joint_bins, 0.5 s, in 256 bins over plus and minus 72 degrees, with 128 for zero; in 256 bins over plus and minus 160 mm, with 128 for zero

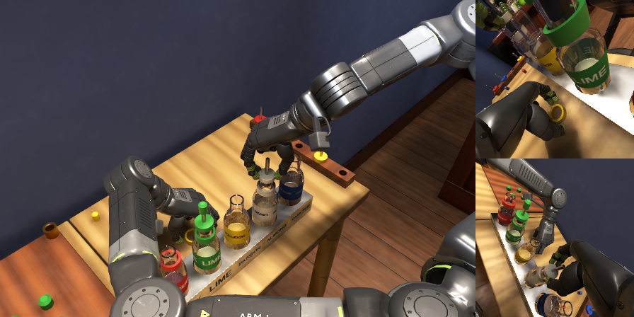R joints 116 5 -95 97 -99 61 -124, 421 154 187, 0 0 -100, 73 68 0, 25, tips 15 25 124, 24 66 125, 6 66 125, -10 42 56, -22 42 51. L joints 83 53 -85 74 122 -81 -87, 489 291 15, 0 1 -100, 22 98 0, 49, tips 15 -15 124, 23 -79 126, 6 -79 125, -10 -40 66, -22 -39 59. Torso joints 264. Base. Camera -27 530 775, 60 -41 -69, -56 -83 0

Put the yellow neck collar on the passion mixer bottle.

127 128 127 128 126 127 129 28 128 128 128 128 128 128 128 128 128 128 128 128 128 128 128 128 128 128 127 128 128 128 130 128 128 128 128 128 128 128 128 128 128 128 128 128 128 128 128 128 128 128
